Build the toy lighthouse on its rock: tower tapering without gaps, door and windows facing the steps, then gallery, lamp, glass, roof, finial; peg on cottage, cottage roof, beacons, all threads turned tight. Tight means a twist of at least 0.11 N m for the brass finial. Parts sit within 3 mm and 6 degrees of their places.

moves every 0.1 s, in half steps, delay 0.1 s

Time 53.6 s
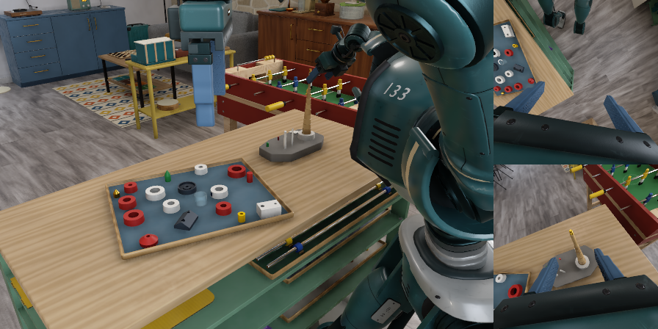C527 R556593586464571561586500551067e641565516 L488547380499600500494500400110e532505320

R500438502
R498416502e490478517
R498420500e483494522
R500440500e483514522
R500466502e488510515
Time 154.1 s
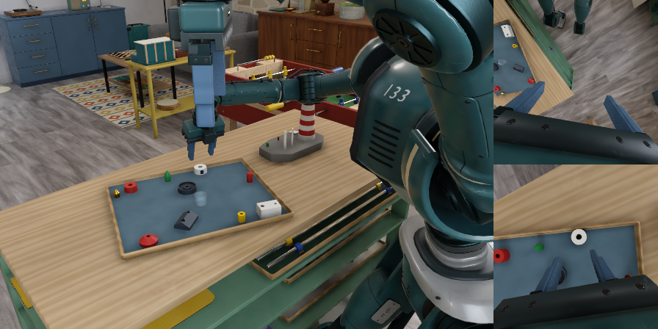C527 R463635529480592535587499550053e544587538 L488547380499600500494500400110e531506320

R506498452537484525500
R503508462530488520500
R501510476518492514500
hold
hold
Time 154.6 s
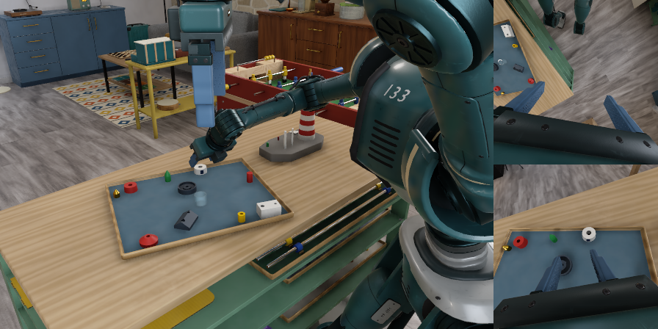C527 R464634518458571556580500560053e545591537 L488547380499600500494500400110e531506320

hold
hold
R498506514491502491495
R497510528478504481500
R497514542467506476500
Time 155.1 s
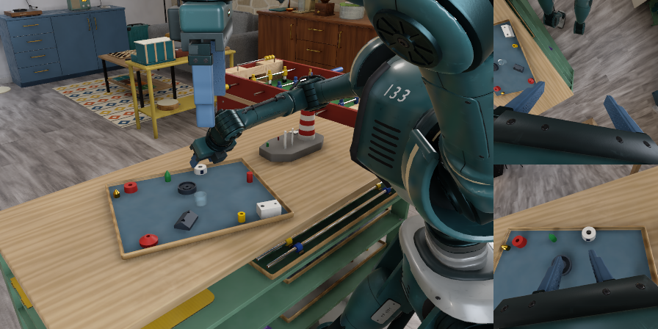C527 R464635520461575553580499560048e545591537 L488547380499600500494500400110e531506320

R496514548459508471500
R496514550455508468500
R496512550455508470500
R496518546455508472500
R497522540457508475500
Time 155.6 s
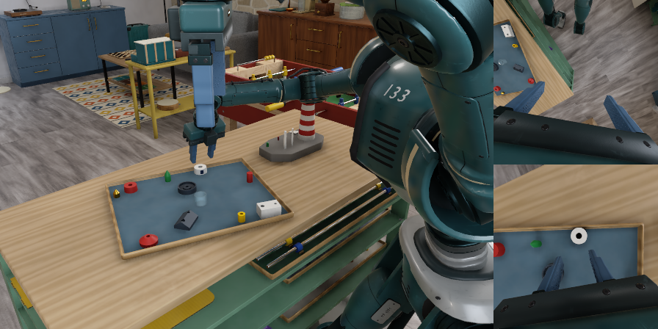C527 R463639532486596523584500554048e545587539 L488547380499600500494500400110e531506320

R497520528464506480500
R498516520476504485500
R499510510489502493500
R500504504496502498500
hold
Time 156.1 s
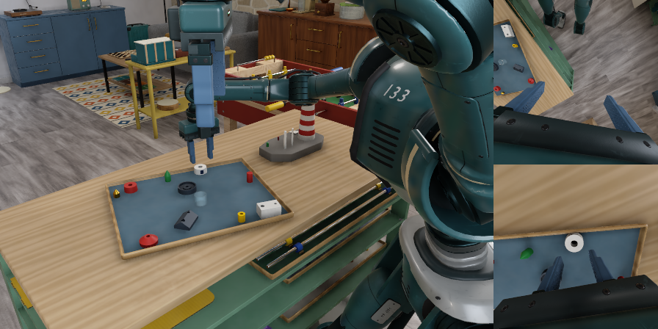C527 R462643538500600500586500551048e538587535 L488547380499600500494500400110e531506320

hold
R495524511
R489546523
R490556519
R495548509
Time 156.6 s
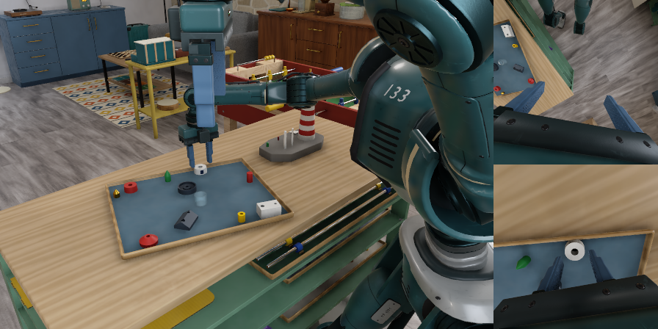C527 R461649541500600500586500551048e536588533 L488547380499600500494500400110e531506320

R500530502
hold
hold
R500500500500500500460
R500500500500500500460
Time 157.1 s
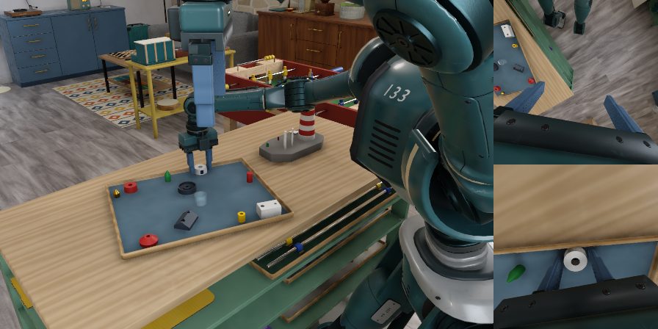C527 R461654541500600500586500551048e535590531 L488547380499600500494500400110e531506320

R500500500500500500460
R500500500500500500490
R500500500500500500490
R500500500500500500490
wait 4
R500488500
R500476500
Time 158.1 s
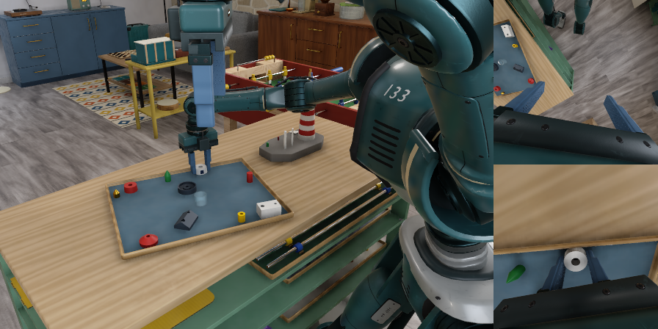C527 R461654541500600500586500551038e535591531 L488547380499600500494500400110e531506320

R500464500
R500462500500508500500
R500474500500544500500e499484508
R498490500500582500500e498494502
R500498500502604500500
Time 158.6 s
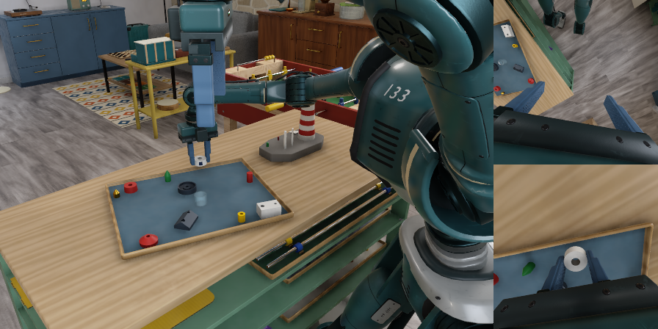C527 R461647541500600500595500532038e536588533 L488547380499600500494500400110e531506320

R500500500502608500500
R500500500502608500500
R500502500500608500500
R500502500500610500500
R500500500502610500500
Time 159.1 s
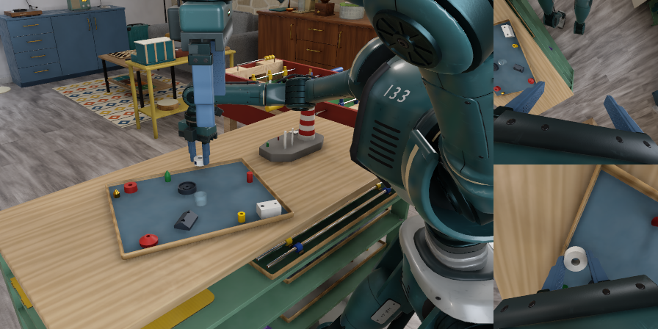C527 R461647541500600500580500440038e536589532 L488547380499600500494500400110e531506320

R500500500502610500500
R500500498502608500500
R500500500502608500500
R500498500502610500500
R500500500502610502500e500504498
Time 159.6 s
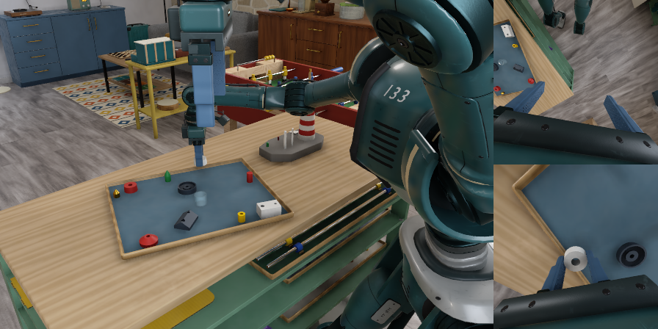C527 R461647541500600500495500400038e535592531 L488547380499600500494500400110e531506320

R500500500502610502500
R500500500500608502500
R500502500500602500500
R500514500500566500500
R500526500500526500500
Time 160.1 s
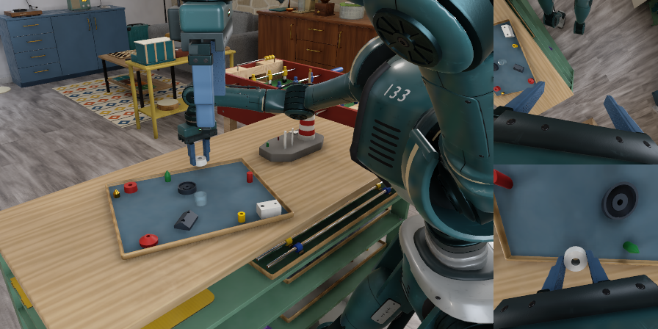C527 R461647541500600500417500445038e535594529 L488547380499600500494500400110e531506320

R500532500
R500532500
R500522500502500500500
R500512500
hold
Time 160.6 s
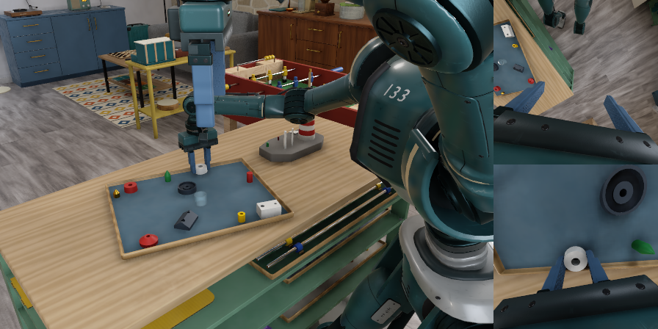C527 R461654541500600500414500449038e535597527 L488547380499600500494500400110e531506320

hold
hold
R500500502500500500510
hold
R500500500
hold
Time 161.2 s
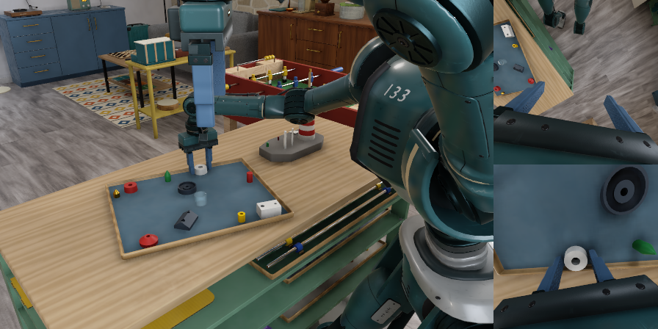C527 R461654541500600500414500449048e535597527 L488547380499600500494500400110e531506320

R500482500
R500452500
R500436498496486498500
R503444494493462495500
R503464494489444491500
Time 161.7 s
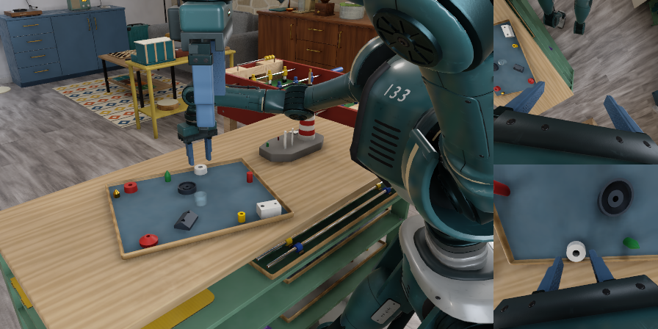C527 R461645541501600499418500443048e535595529 L488547380499600500494500400110e531506320

R503484494489436489500
R505496493489434489500
R505500493492434487500
R505500495493434487500
R504500497495434487500
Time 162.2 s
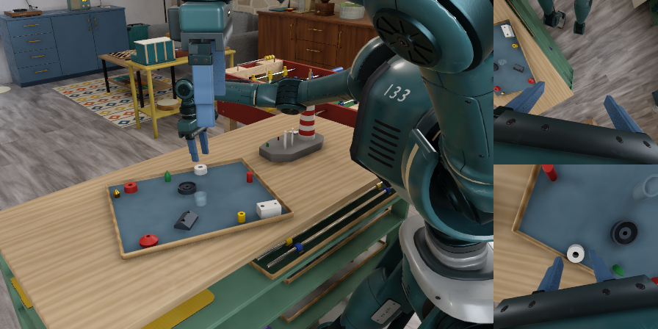C527 R462642539513599495462500407048e529590527 L488547380499600500494500400110e531506320

R504500497498434486500
R504498498500434486500
R504498498500434486500
R504498500502434486500
R502500500504434486500
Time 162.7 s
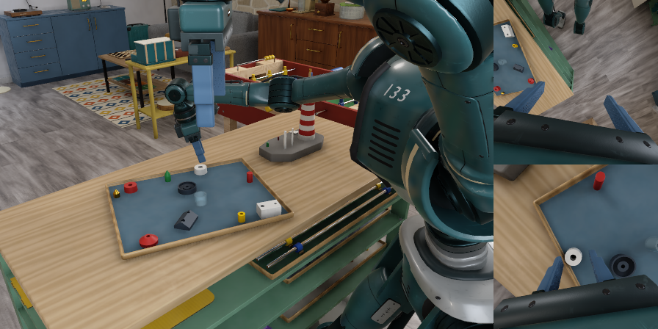C527 R463641539525597505521500402048e524587523 L488547380499600500494500400110e531506320

R500500498506434487500
R500498500508434487500e505496507
R500498502507434489500
R500498502507434489500
R500500502509436491500
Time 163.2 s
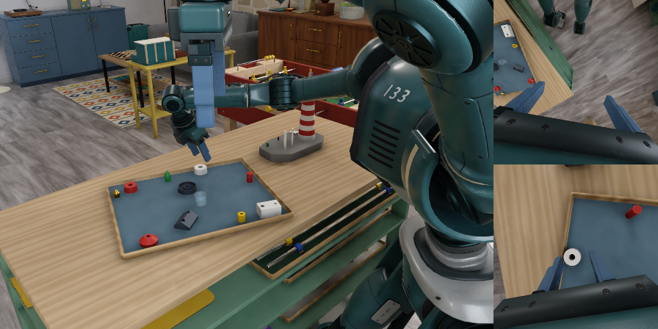C527 R463641539526593528573500431048e524586524 L488547380499600500494500400110e531506320

R498500502511436493500
R496502502513434493500
R494502501513434495500
R492502501512436497500
R494502499510442497500
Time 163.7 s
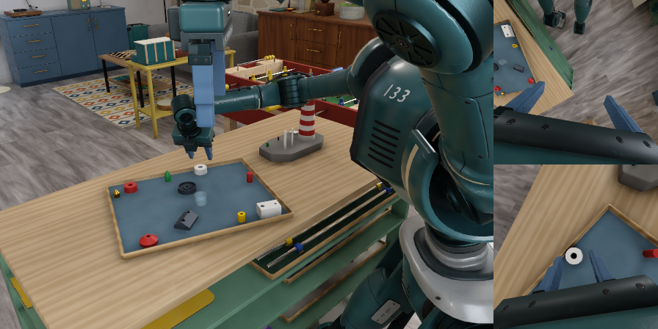C527 R462641539507587549599500484048e530587529 L488547380499600500494500400110e531506320

R496502498508454499500
R496500500506470501500
R498500500504486500500
hold
hold
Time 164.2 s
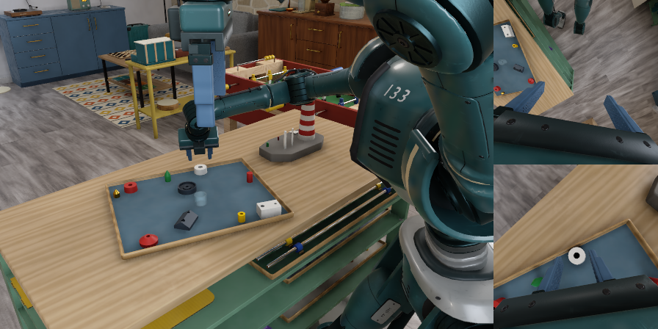C527 R461641539492584554599500514048e536586534 L488547380499600500494500400110e531506320

hold
R497526512
R495550522
R498558518
R497548508
R500530502
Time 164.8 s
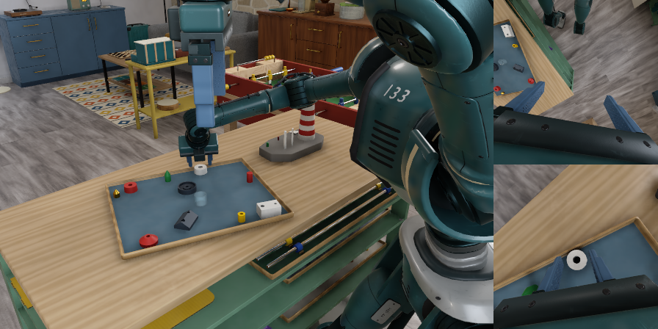C527 R460649542493584554599500514048e536589533 L488547380499600500494500400110e531506320

hold
hold
R500500500500500500460
R500500500500500500460
R500500500500500500460
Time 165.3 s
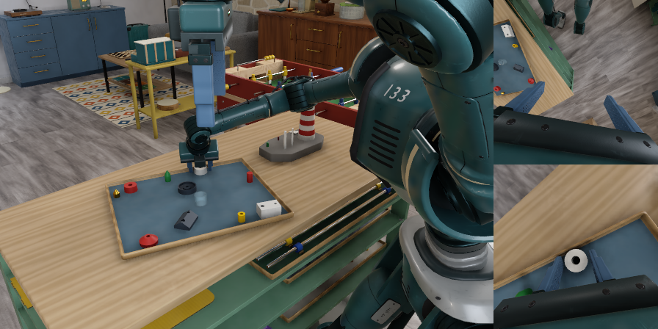C527 R460653542493584554599500514044e536590532 L488547380499600500494500400110e531506320

R500500500500500500490
R500500500500500500490
R500500500500500500490
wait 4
R500468500
R500436500
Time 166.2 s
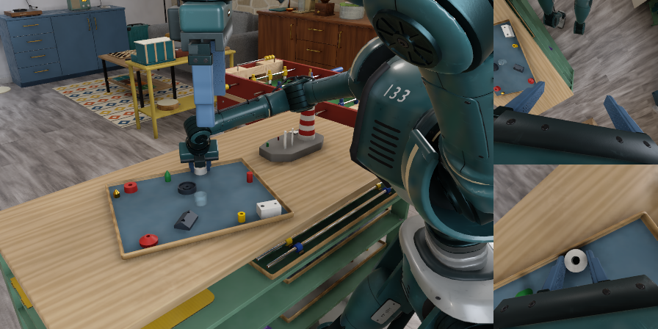C527 R460653542493584554599499514038e536590532 L488547380499600500494500400110e531506320

R500408500e506458521
R504398502500500500500
R519394510500498500500
R538404519498496500500
R559420531500494500500
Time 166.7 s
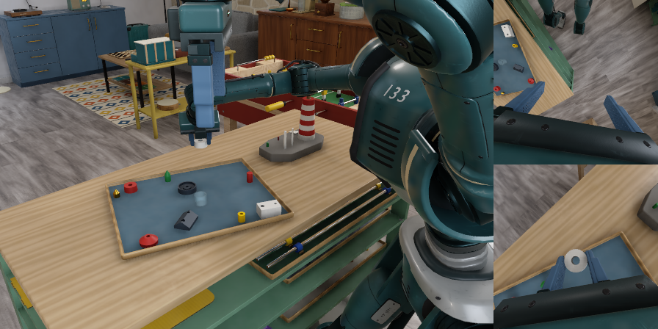C527 R463628543491584554599500516038e538581537 L488547380499600500494500400110e531506320

R574434539500492500500
R584444542500490498500
R586446543500490498500
R586446543500490498500
R588446543498490498500
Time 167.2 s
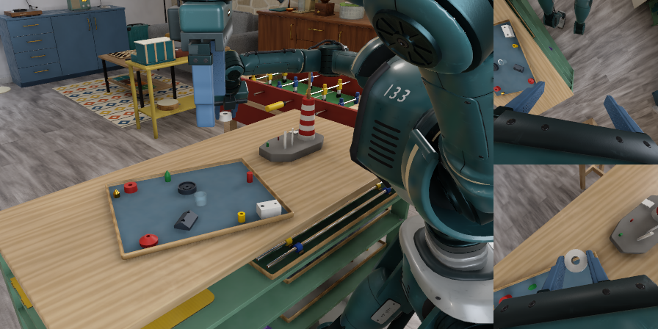C527 R483611554487583553597500524038e559570548 L488547380499600500494500400110e531506320

R586446543498488500500
R586446543500490500500
R586446543500490498500
R586446543498490498500
R584446542498490500500e604456472
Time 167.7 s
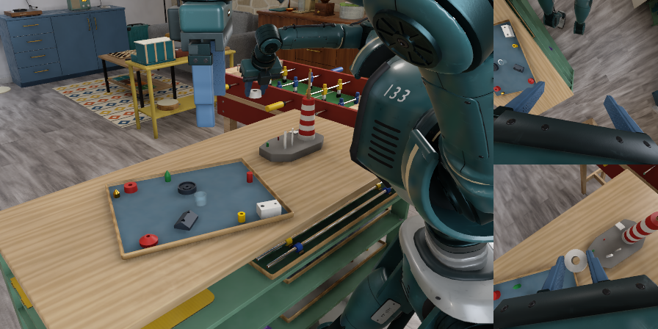C527 R505597565482584552594500533038e587555550 L488547380499600500494500400110e531506320

R586446543500490500500e601468466
R586450543500490500500
R588456543498488500500
R591466545498488498500
R595476548500490498500
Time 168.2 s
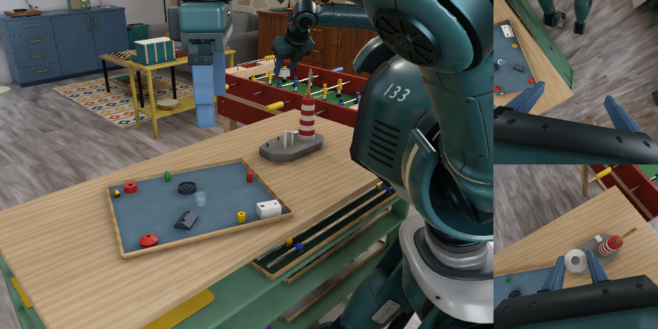C527 R528584576477584549591500542038e613546540 L488547380499600500494500400110e531506320

R595488548500490500500e575508447
R593498545500490500500e565514449
R578504538500492500500e549518460
R557506527500494500500e532512472
R530504516
